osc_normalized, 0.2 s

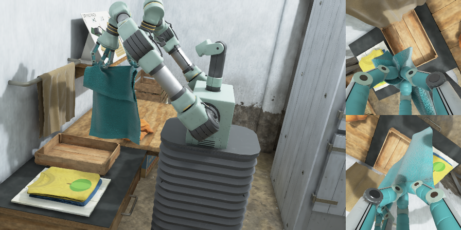R 367 17 1300, 25 0 -97, -1 100 -1, 0, tips 0 -1 146, 5 6 148, -10 5 143. L 524 17 1275, 35 -1 -94, 0 -100 1, 7, tips 0 3 146, 8 -12 145, -15 -4 143. Base. Camera 51 1342 1593, 9 -93 -35, -98 -14 11

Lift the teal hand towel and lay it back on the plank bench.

[-0.003, -0.008, 0.001, 0.000, 0.000, 0.000, 0.57, 0.000, 0.000, 0.000, 0.000, 0.000, 0.000, 0.000, 0.000, 0.000, -0.003, -0.008, 0.001, 0.000, 0.000, 0.000, 0.69, 0.000, 0.000, 0.000, 0.000, 0.000, 0.000, 0.000, 0.000, 0.000, 0.000, 0.000, 0.000]
